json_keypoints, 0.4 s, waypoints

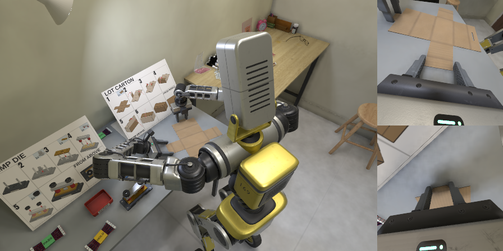R 549 -51 12, 0 0 -100, -17 -99 0, 42. L 406 124 15, -14 -84 -52, -99 16 0, 69. Base. Camera -273 435 991, 57 -37 -74, -56 -83 -1
{"right": {"points": [548.5, -51.2, 132.0, 553.9, -20.5, 12.0, 543.4, -82.1, 12.0]}, "left": {"points": [422.6, 225.2, 77.8, 362.0, 131.5, 15.1, 449.7, 116.9, 15.2]}, "base": [0.0, 0.0, 0.000]}

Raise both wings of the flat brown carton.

{"right": {"points": [529.2, -47.9, 130.2, 551.7, -26.7, 11.5, 543.2, -76.9, 11.9]}, "left": {"points": [423.2, 225.4, 77.5, 369.0, 130.6, 14.8, 443.8, 118.2, 14.8]}}
